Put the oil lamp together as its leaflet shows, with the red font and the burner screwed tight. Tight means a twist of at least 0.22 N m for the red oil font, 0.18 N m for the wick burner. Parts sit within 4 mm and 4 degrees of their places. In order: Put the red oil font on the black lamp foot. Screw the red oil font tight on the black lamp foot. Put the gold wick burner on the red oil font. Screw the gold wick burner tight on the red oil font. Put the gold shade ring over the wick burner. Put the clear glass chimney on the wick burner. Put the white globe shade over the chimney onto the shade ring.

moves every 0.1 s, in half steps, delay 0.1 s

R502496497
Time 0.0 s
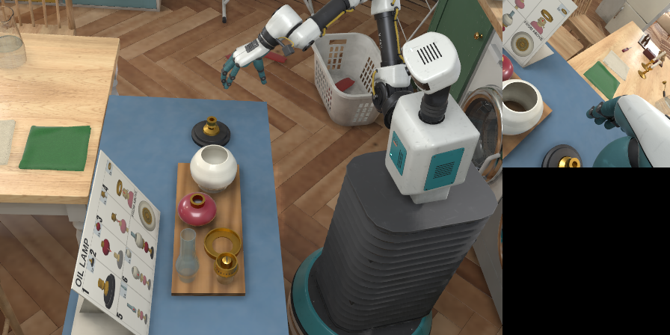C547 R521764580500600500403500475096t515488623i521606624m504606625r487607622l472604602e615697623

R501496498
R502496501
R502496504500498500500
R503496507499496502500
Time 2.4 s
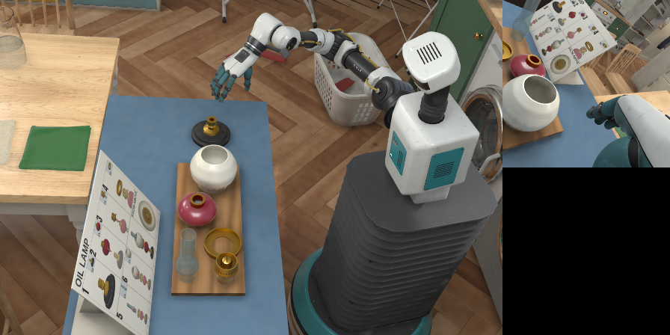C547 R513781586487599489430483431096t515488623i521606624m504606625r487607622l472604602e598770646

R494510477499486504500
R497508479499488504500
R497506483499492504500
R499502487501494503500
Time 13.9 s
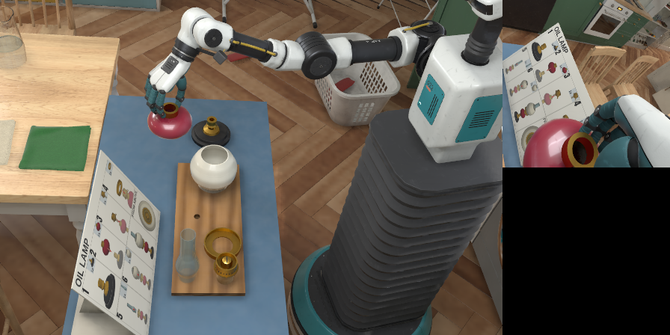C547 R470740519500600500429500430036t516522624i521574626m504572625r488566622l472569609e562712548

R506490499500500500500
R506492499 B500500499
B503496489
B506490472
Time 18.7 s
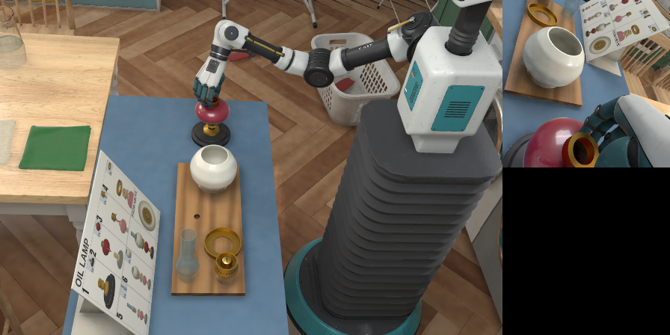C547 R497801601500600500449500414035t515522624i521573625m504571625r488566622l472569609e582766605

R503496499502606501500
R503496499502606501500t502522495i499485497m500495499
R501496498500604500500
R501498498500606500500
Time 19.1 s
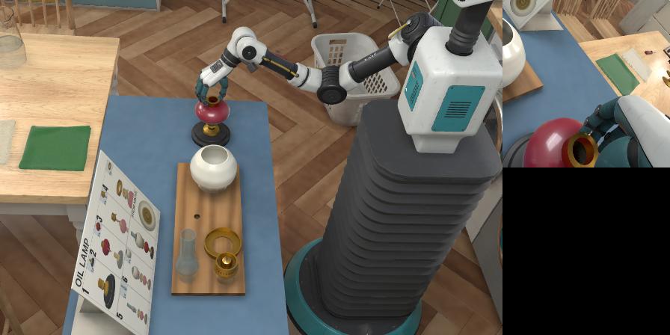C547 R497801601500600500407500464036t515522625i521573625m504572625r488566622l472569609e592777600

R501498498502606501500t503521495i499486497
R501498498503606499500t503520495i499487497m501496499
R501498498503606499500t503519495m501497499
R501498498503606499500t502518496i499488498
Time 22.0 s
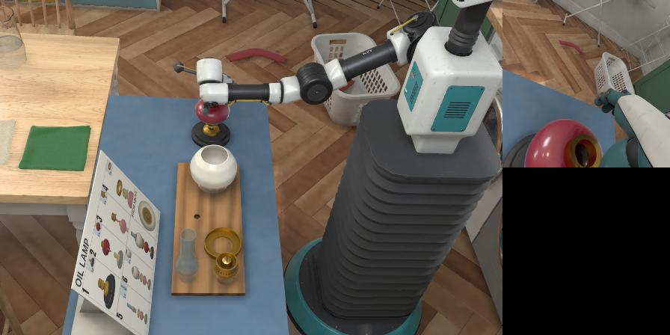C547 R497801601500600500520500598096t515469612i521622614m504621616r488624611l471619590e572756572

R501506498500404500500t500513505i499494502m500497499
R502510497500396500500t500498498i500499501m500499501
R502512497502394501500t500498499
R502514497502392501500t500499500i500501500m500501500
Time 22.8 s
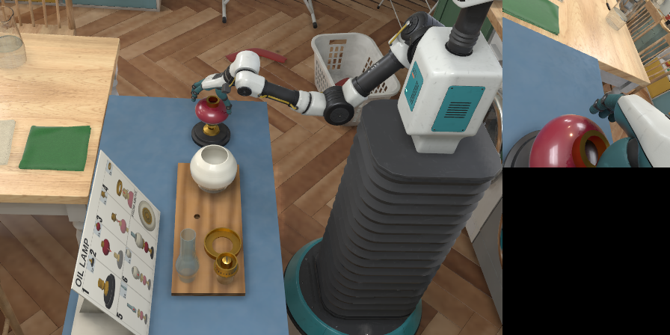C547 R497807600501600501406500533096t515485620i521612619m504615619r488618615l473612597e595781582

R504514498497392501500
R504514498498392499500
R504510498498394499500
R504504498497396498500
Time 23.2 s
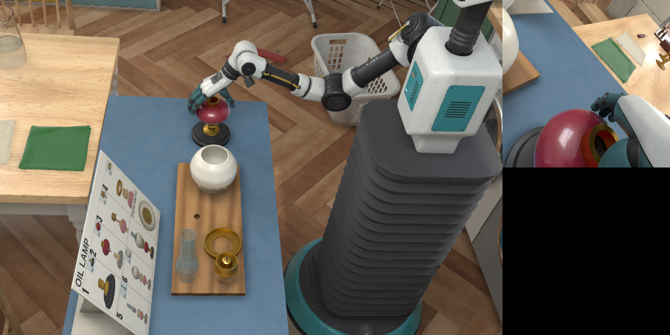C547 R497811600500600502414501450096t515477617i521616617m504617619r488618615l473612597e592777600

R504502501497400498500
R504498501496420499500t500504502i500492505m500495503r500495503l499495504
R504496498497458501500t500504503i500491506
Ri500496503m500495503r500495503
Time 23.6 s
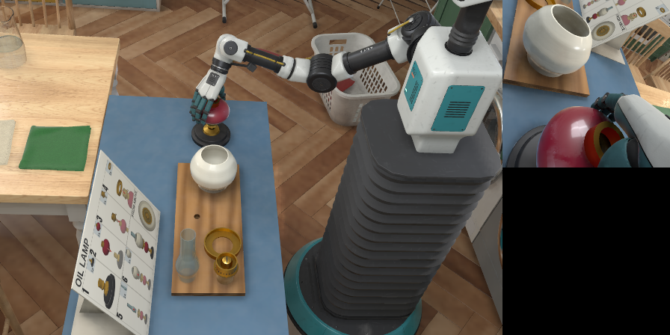C547 R497813600500600501456501410096t515478617i521615618m504616620r488616616l472610598e582766603

Rt500503502i500498501m500495503r500496503
R504496501i500500499r500496502
Rt501505502i500496502m500499500r500494503l500497502
Rt501518504i500488504m500497500r500495502
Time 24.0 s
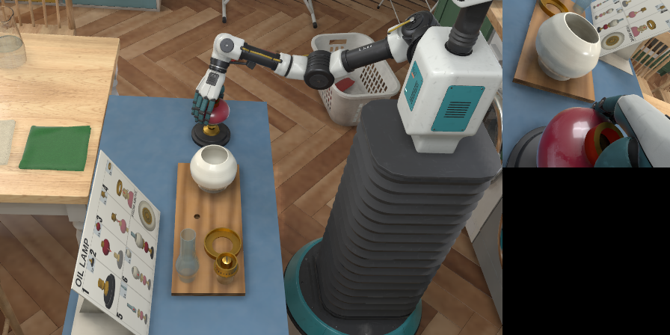C547 R498813600500600500462500408096t514482620i521611622m504610624r488610620l472607601e580765603

R502496497500504500500t501531505i500480505m500492500
R502498497500530500500t501531504i499479505m500491501
R501498496500564500500t501527504i499481505
R501498496500590500500t501525504
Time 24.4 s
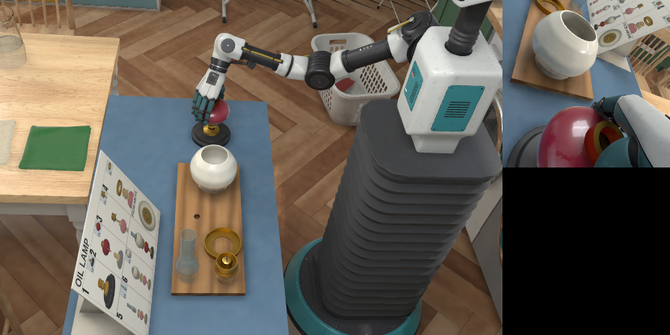C547 R498812601500600500454500411096t515486621i522609622m504609623r488606622l472604603e582767604

R499498494500604500500t500524504
R497498493502612501500t500522503i498481505m501492501
R496498495502614501500t500521503i498482504m501493501
R495498497502614501500t500519503i499484504
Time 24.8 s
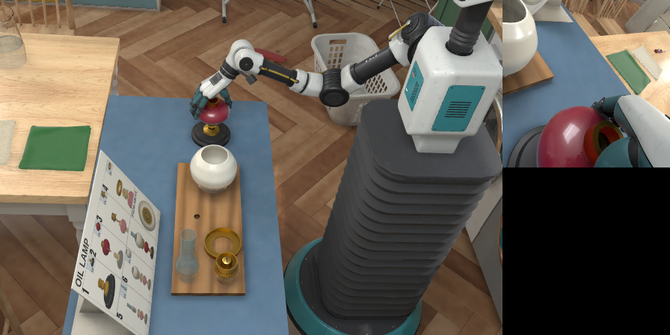C547 R498812600501600500407501462096t515486622i522610622m504609623r488605622l472604603e595780598

R495498497502616501500t499517503i499486504
R494498498502614501500i499484505
R494498501502614501500t499517503
R494500501503614502500
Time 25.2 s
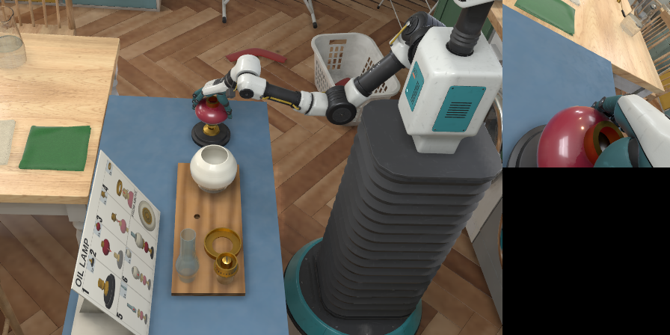C547 R497812600501600499409501542096t515486622i522610622m504609623r488605622l472604603e596782581

R496500502504614501500t500515503i498487504m500494502
R496500502503610499500t500513502i498488503m501495501
R497500505503596499500t501510502i499489503m501495501
R497500505503582499500t501508501i499490503m501496500
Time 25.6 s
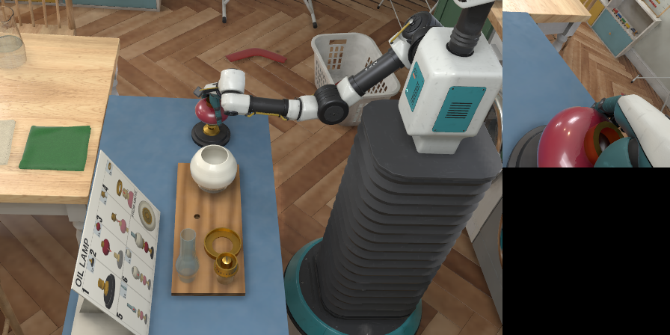C547 R497812600500600499467501594096t514485622i521610622m503610623r488605622l472604603e585772573

R499498504503564499500t501505501i500494502m501497500
R501498506503536499500t501501501i500499501m500499501
R501496503502510501500t501499499i500502499m500502499r500502500l500501499
R502496501502498501500t502499499i500504498m500504498r500504498l500504497
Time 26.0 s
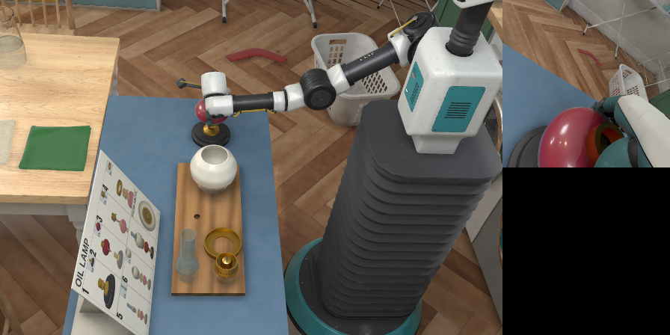C547 R496813601500600500511500599096t512483620i521610622m503609623r488605622l472604603e574759572

R503498499500486500500t502497497i500507495m500507495r500509495l500509494
R501496498500460500500t501494497m500506497r500508495
R504496498500436500500t500495497i500503498r500508495l500507495
R505496496502418501500t501498499l500505496
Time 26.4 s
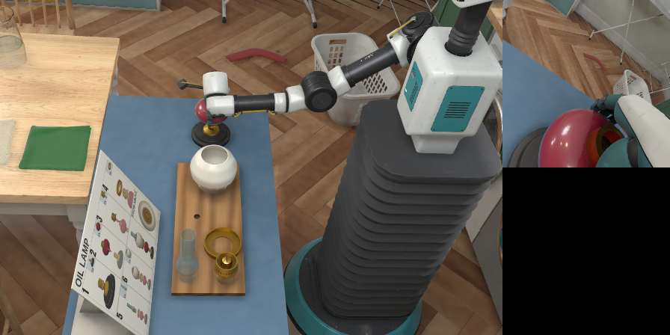C547 R496813601500600499499501600096t514478618i520616618m503616619r488613618l472610598e577763572

R503496495502404501500m501501500
R503496495500394500500
R503496495500388500500
R502496497500388500500
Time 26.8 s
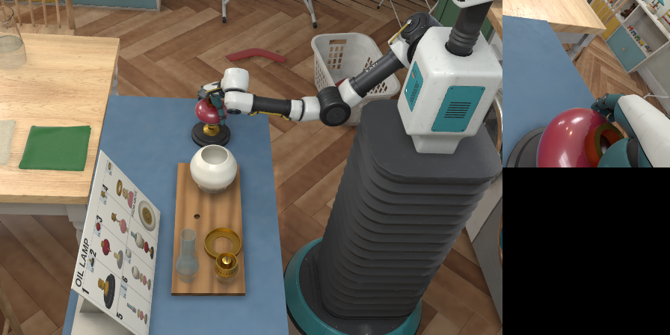C547 R497813601501600500437501578096t515476617i521617618m504618619r488618615l472615595e591778575

R504498498500386500500
R504496498499386502500
R504496498497386501500
R504496498498388499500
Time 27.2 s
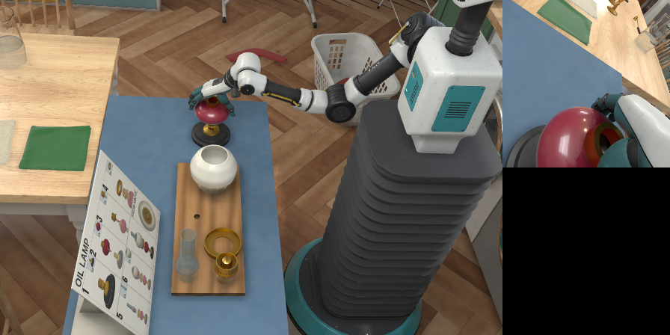C547 R497813600501600501400500507096t515476617i521617618m504618619r488618615l472615594e597783588

R504496498498388499500
R504496498498390499500
R503494499496396499500
R504494501496408499500t500503501i501494503m500494503r500496503l500495504
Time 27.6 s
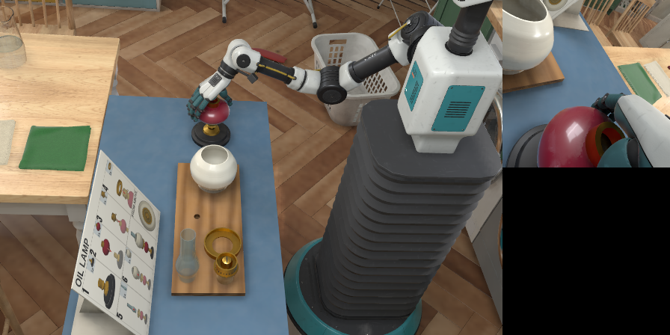C547 R497813600500600502432501427096t515476617i521617618m504618619r488618615l472615594e587772603

R506492499497440498500t500505503
R504492498498478499500i500495503m500494503r500495503l500495504
Ri500497502m500495503r500495503l500496503
Rt500502501i500502499r500495503l500496503
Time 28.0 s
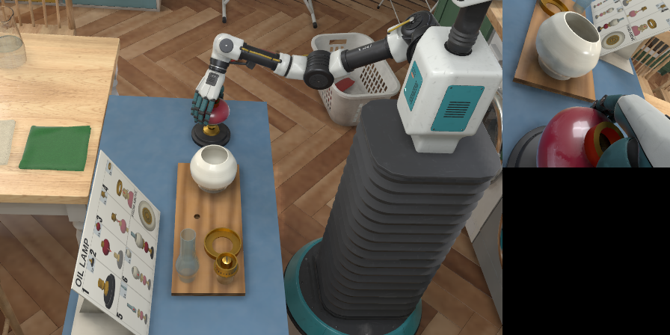C547 R497813600500600500462500408096t515480619i521612620m504612622r488614618l472610598e580765603

Rt500503501
R503498499t500506502i500496502m500499500r500495502l500496502
Rt501521505i500488505m500495501l500497502
Rt501534505i499480506m500490501
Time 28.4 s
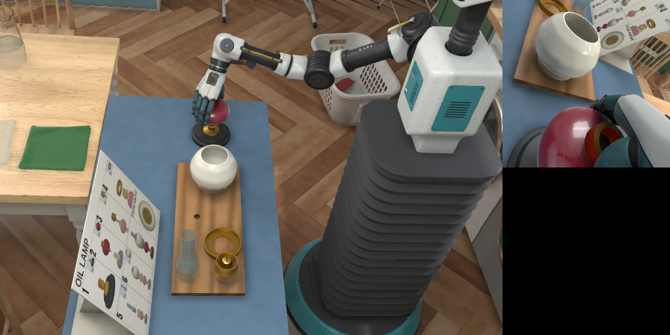C547 R498813600500600500461500408096t515484620i521613620m504609624r488608621l472605602e580765603

R502498497500504500500t501534504m500489501
R501498496500532500500t500530504m500489502r500498500l500499501
R501500496502566501500t500526504i500483505r500495501
R501500496502592501500t499523504i499485505m500491502r500496501
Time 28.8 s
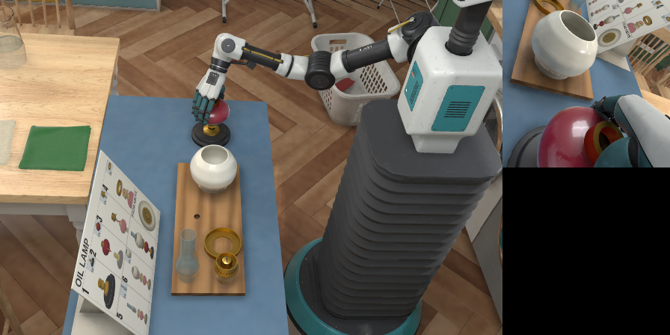C547 R498812601500600500453500412096t516487622i521611621m504608624r488606622l472603603e582767604

R499500494500604500500t499520503i499487504
R498500496500612500500t499517503i499488504m499493501r500498500
R496500495500614500500t499513502i499490503m499495500r500499500
R495502497502616501500t498508502i500492503m500496501
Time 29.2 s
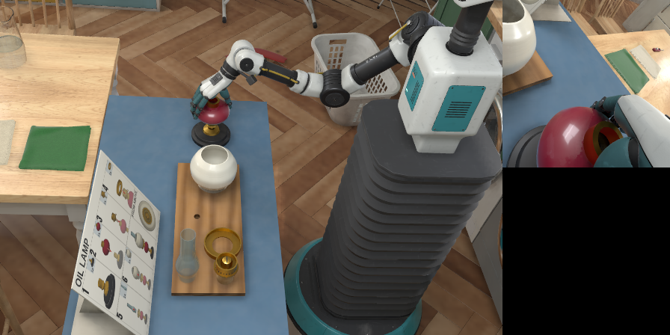C547 R498812600501600500404501473096t516486622i521612621m504609624r487605621l472603603e596782593

R494502498502616501500t497505501i500494503m500497501
R496500499502616501500t497503500i500495502
R494502501502616501500t498502500i499495502m500498500r501499500
R496502502503614499500t499502500i499496501r501500500
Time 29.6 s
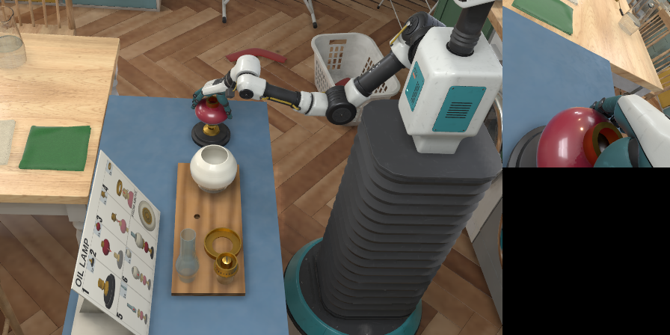C547 R497812600500600499415501552096t514485621i522612621m504609624r487605621l472603603e594780578

R499500502503616499500t500503500r500499500
R499498502503608499500t501506501i500497501m500498500
R499496502503594499500t501511503i500494502m500496501r500498501
R501496503501580498500t502518504i500491503m500494501r500498501
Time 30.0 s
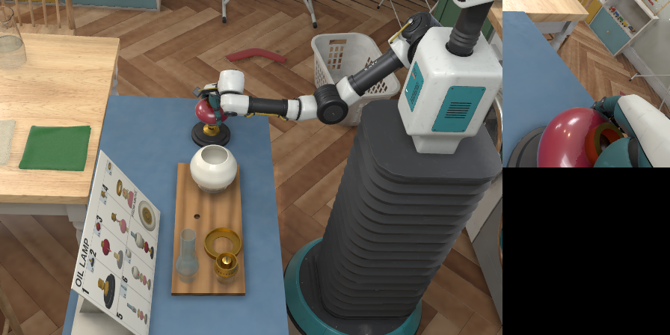C547 R496813601500600499468501595096t513484620i521611621m504608624r488604621l472603603e585772573

R501496503501564498500t502511503i500494502m500496501r500498500
R501496503502534501500t501501500i500499500m500499500r500499500
R501496503502510501500t500497498i500502499m500502499r500502500l500502499
R503496502500498500500t501495497i500504497m500504497r500504499l500504497
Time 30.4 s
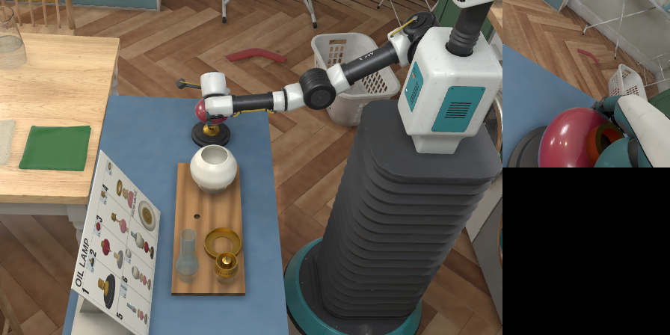C547 R496813601500600500511500599096t512485621i520611621m504608624r487604621l472603603e574759572

R502496501500484500500t504494497i500507496m500508495r500509496l501506496
R502496497500456500500t501494497i500505497m500507496r500512493l500509493
R503496495500434500500t498496498
R503496495502418501500t500499500m500502499r500505497l499506495
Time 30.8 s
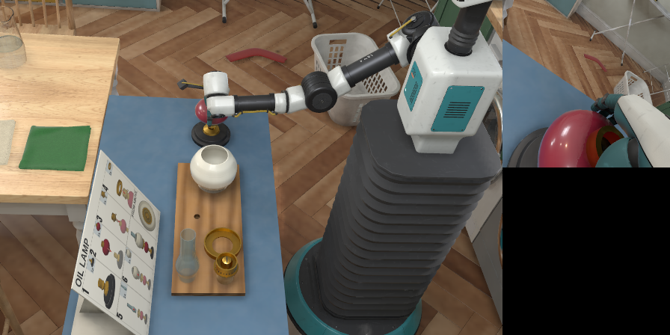C547 R496813601501600499491501600096t514477617i521617617m504616619r487615616l473609599e581768573

R502496497502402501500
R505496496500392500500
R505496496500388500500
R502496497500388500500
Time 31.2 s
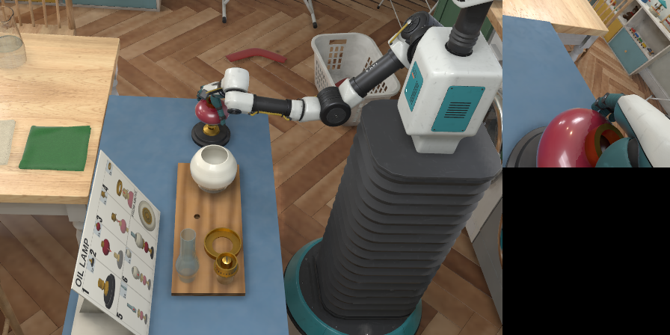C547 R497813601501600500435501576096t515476617i521617617m504617619r487618615l473611598e592778575

R502498497500388500500
R502496497499388502500
R505496496497388501500
R504496498497386501500
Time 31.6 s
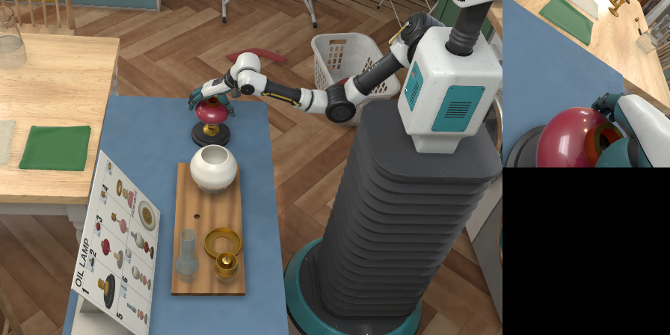C547 R497813600501600501400501506096t515477617i521617617m504617619r487618615l473611598e597783588

R504496498498386499500
R506496499498390499500
R504494501497398498500
R504494501497410498500t500503501i501495503m500495503r500495503l499496503
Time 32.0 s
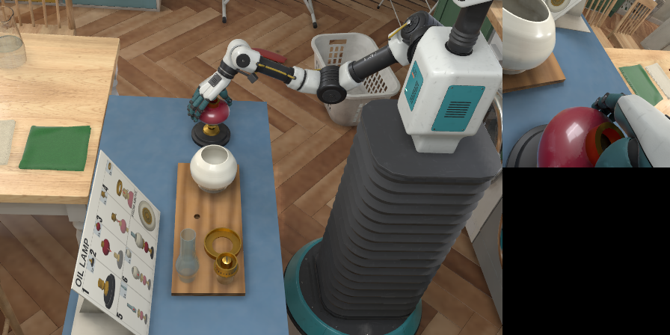C547 R497813600500600502427501432096t515477617i521617617m504617619r487618615l472611598e590775602

R503492499498444499500t500506503
R504494498498480499500i500495503m500495503r500495503
Ri500496503m500495503r500496503
Rt500497498i500496502r500496503
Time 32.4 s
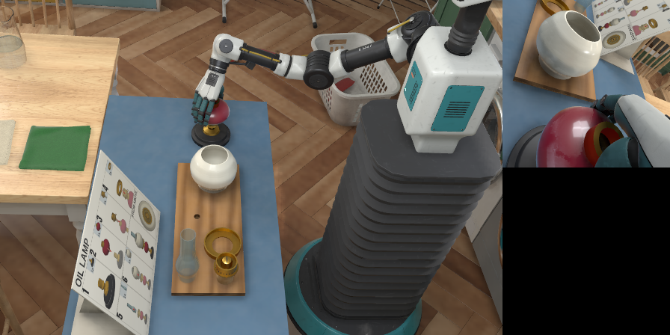C547 R497813600500600501462501408096t515481619i521613620m504612622r487613618l472606601e580765603

R503496499500502500500t501504501i500499500m500500499r500495503l500499501
Rt501517505i500493502m500498500
Rt501531506i499487503m500494500
R502496497t501541504i499479504m500489501
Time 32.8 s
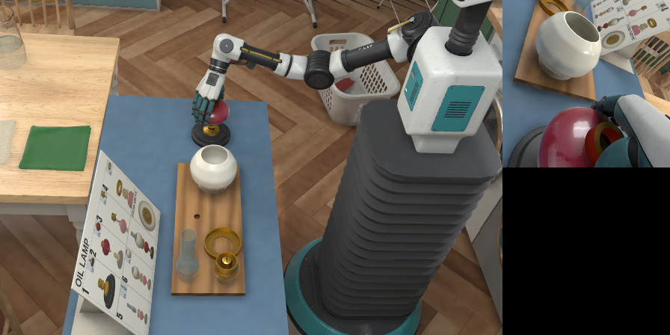C547 R498813601501600500461501408096t515484620i521610621m504610623r487608621l472605602e580765603

R501496496499504502500i499479505
R500498493499532502500t501536503i499477505m500487502r500499500
R500498493499568502500
R498498492499590502500t500534503
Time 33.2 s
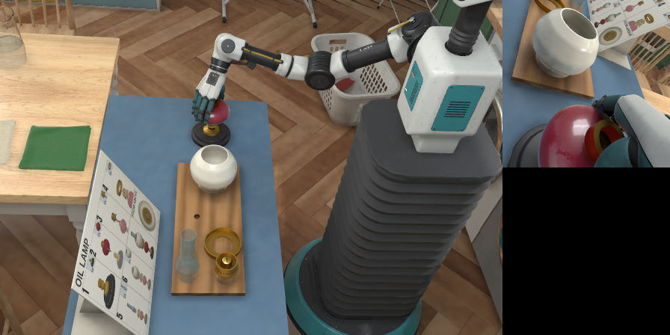C547 R498813601501600501453501412096t516488622i522611621m504610622r487607621l472604602e583767604

R497500493499604502500t500533503i498478505m501487502
R496500492498612503500t499531503m501488502
R494500494498616503500t498523503i498485505m501492502
R493500496499614504500t498514502i499489503m501495501
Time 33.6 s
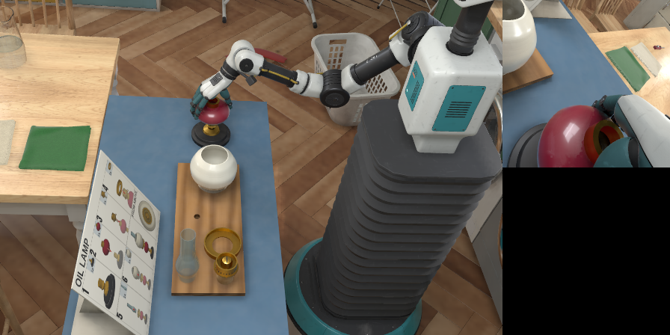C547 R498813601502600501407502464096t516487622i522610621m504610623r487607621l472604602e595780597

R492500497502614504500t498507501i499492503m501496501
R491500499502614504500t498504500i499494502m500497501
R492500502502612504500t498502500i499495502m500498501
R493500503502610504500t499502500i499495502
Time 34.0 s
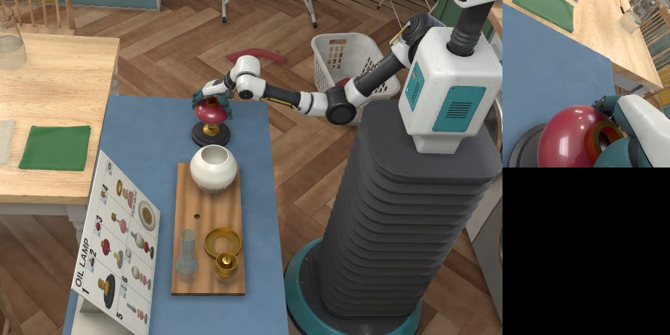C547 R497813600502600499410502544096t515485622i522611621m504610623r487607621l472604602e596782581

R496498502503612502500t500510503i499492503m501497501
R498498503503608499500t501521504i499488503m501494500
R499498504503596499500t501525505i499487504m500494501
R499498504502582501500t502524504
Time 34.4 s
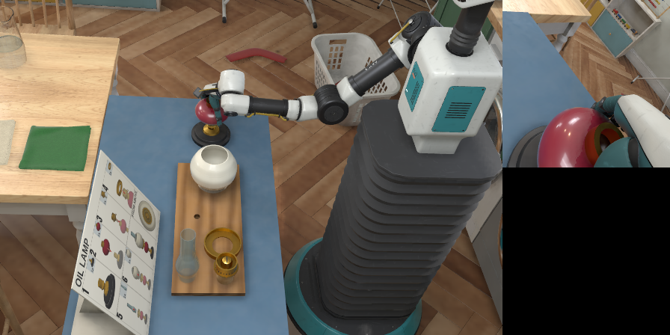C547 R497813600501600499475501597096t513484621i521609622m504609623r487607621l472604602e581768572

R499498504503566499500t501514504i500492503m500496501
R501498506503538499500t501502501i500497501m501498500
R503498507503510499500t501497499i500500499m501500499r500502499l500502499
Rt501496498i500502498m501503498r500504498l500504497
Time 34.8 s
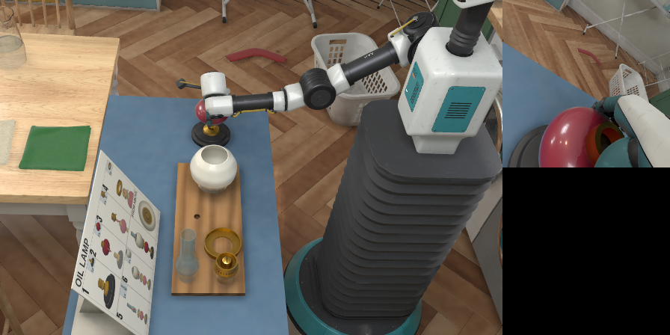C547 R496813601500600499512501599096t512483621i521610622m504609623r487607621l472605602e574759572

R503498502503486499500t501495497i500506496m500507496r500509495l500508494
R501498498502460501500t503495496r500509495
R502496497500436500500r500507496
R505496496500420500500t501499499m500502499l499505496
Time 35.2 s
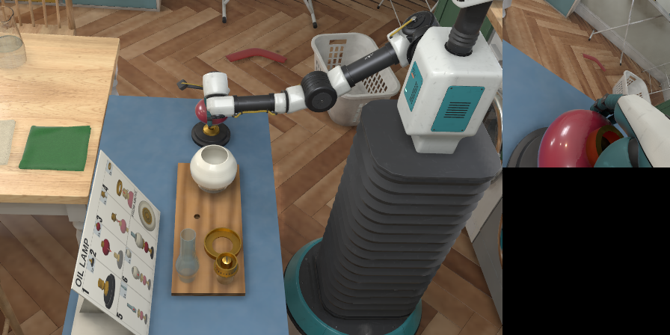C547 R496813601500600500492500600096t515476617i521615618m504616619r487616616l472610598e580767573

R503496495500404500500t500501500i501501500l500504497
R503498495500392500500
R503496495500388500500
R504496498499388502500
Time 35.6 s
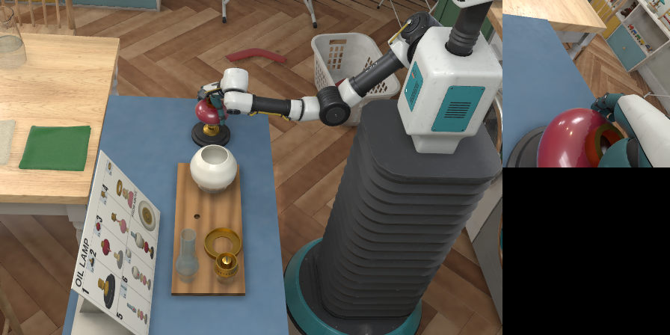C547 R496813601501600500437501578096t515477616i521616618m504617619r487618615l472613596e591778575

R504496498499386502500
R504496498499386502500
R503496495500386500500
R502496497498386499500
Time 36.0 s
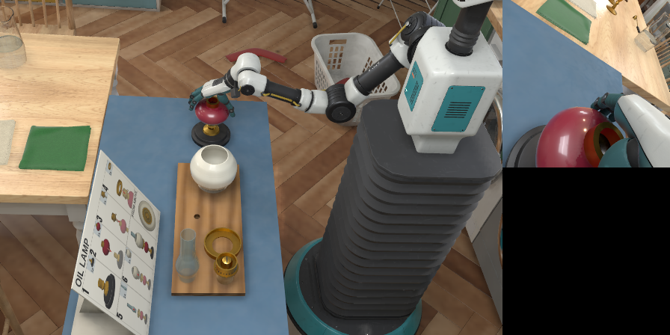C547 R497813600501600501400501508096t515477616i521616618m504617619r487618615l472614595e597783588

R504496498498388499500
R504496501496390499500
R504494501496400499500
R504494501498410499500t500500501i500498502m500498502r500497502l500498502
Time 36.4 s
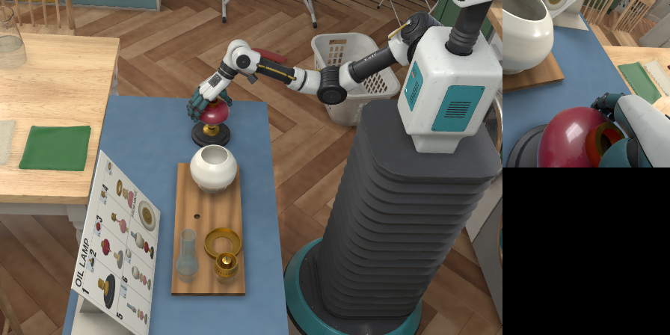C547 R497814600500600502426501433096t515477616i521616618m504617619r487618615l472614595e590775601

R504494498498440499500t500504503i500496503m500495503r500494504l500495504
Rt500505503i500494503m500495503
Ri500493504m500495503r500494503l500496503
Rm500495503r500496502l500496502
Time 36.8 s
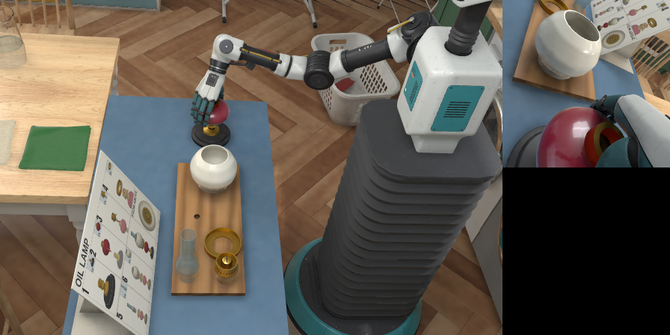C547 R497813600500600500461500408096t515480619i521613620m504613621r487613618l472610598e580765603

Rt500502501i500499500
Rt500504503i500499500m500498501
Rt500510503i499491503m500498500r500494501l500496503
Rt500523504i499484505m500493500
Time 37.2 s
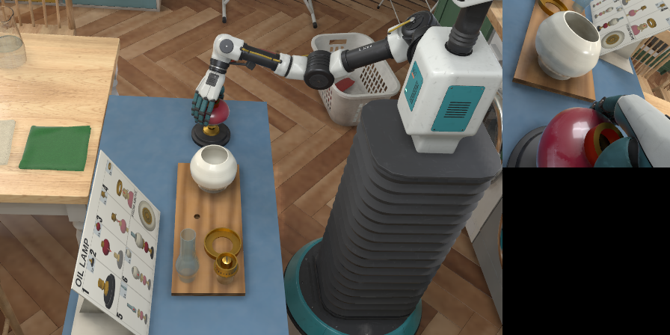C547 R498813600500600500461500408096t515482620i521611621m504609624r487609620l472606600e580765603

Rt500528504i499481506m500491501
R502498497500526500500t500517503i500485505m500492501
R501498496500562500500t500514503i500486505r500497501
R501498496502588501500t499512502m500493501
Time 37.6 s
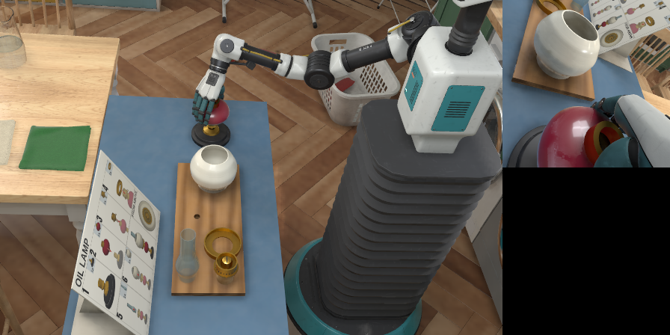C547 R498813601501600500455500411096t516487622i522611622m504609624r487604621l472602604e582766604

R501498496502602501500t499511502i499487504r500498501
R499500494502610501500t498510502m500494501
R498498496500614500500t498509502i499488504
R497498498500614500500t498510502i499487504
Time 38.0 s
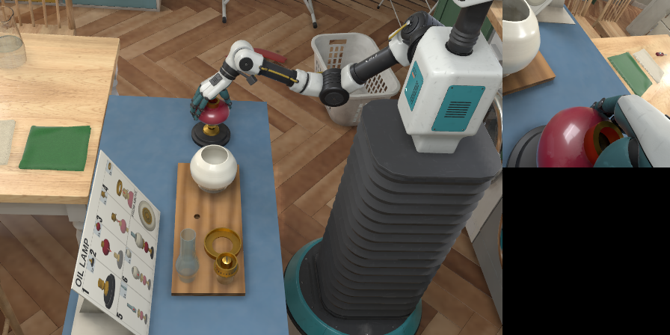C547 R497813600500600500405500470096t515485621i522610622m504609624r487603622l472602604e597782594

R497498498503614499500t499511502r501499500
R498498499503614499500i499488504
R497498501503614499500
R497498501501612498500
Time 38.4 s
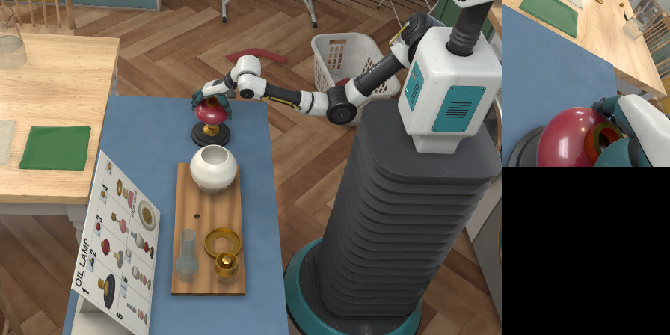C547 R497813600500600499408500539096t515485621i522610622m504609624r488603622l472602604e597782582

R497498501501610498500
R498498503501610498500
R498498503501596498500
R499498502501582498500t501512503i499487504
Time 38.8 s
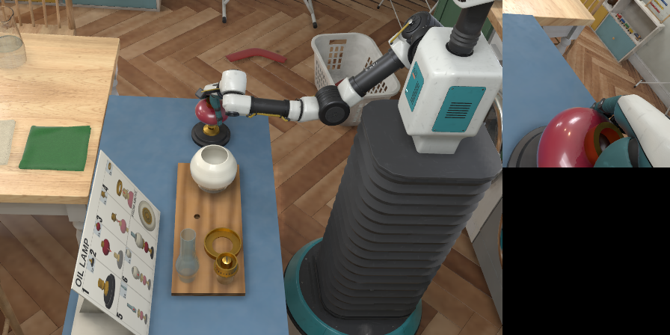C547 R497813601499600500472500596096t514485621i521610622m504608624r488603622l472602604e583770572

R501498503499570497500t501510502i500490503m500495501
R501496503498544499500t501504501i500496501m500498500
Rt501499499i500501499m500501499r500501500l500501500
R502496501500500500500t501497498i500503498m500503498r500503500l500502499
